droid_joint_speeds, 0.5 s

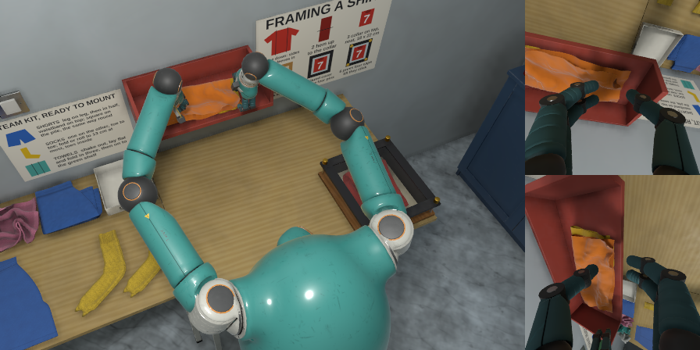R joints 104 34 -51 65 68 -98 -133, 625 -75 438, 46 2 -89, -89 -1 -46, 40, tips 0 -29 146, 12 28 147, -12 27 147. L joints 105 42 -59 59 -104 92 137, 655 149 437, 45 -1 -89, -12 99 -7, 38, tips 0 28 146, 12 -27 147, -12 -27 147. Torso joints 486. Base. Camera -374 307 1491, 53 -25 -81, -41 -91 1

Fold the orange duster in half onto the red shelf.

[0.00, 0.00, 0.00, 0.00, 0.00, 0.00, 0.00, 0.69, 0.000, 0.000, 0.000, 0.000, 0.000, 0.000, 0.000, 0.000, 0.000, 0.04, -0.28, -0.02, -0.66, -0.06, -0.14, 0.19, 0.79, 0.000, -0.014, -0.002, 0.000, 0.010, -0.001, 0.000, 0.010, 0.000, 0.000, 0.000, 0.000, 0.000]
